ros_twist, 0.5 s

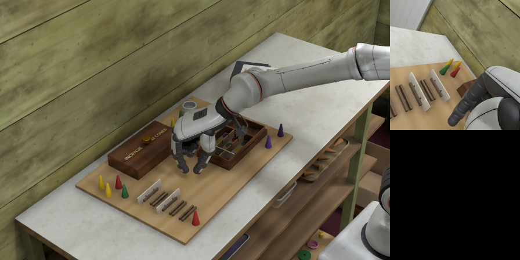R 541 268 69, 6 4 -100, 79 61 7, 0, tips 21 51 177, 22 82 178, 9 62 105, -14 57 94, -30 55 85. Camera -393 1241 1182, 55 -59 -59, -74 -68 -2

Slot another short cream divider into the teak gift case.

twist: {linear: {x: -0.010, y: 0.080, z: -0.006}, angular: {x: 0.00, y: 0.00, z: -0.49}}
gripper: {position: 0.000}
thumb: {thumb_x: 0.000, thumb_y: 0.000, thumb_z: 0.000}
index: {index_x: 0.000, index_y: 0.000, index_z: 0.000}
middle: {middle_x: 0.000, middle_y: 0.000, middle_z: 0.000}
ring: {ring_x: 0.000, ring_y: 0.000, ring_z: 0.000}
little: {little_x: 0.000, little_y: 0.000, little_z: 0.000}
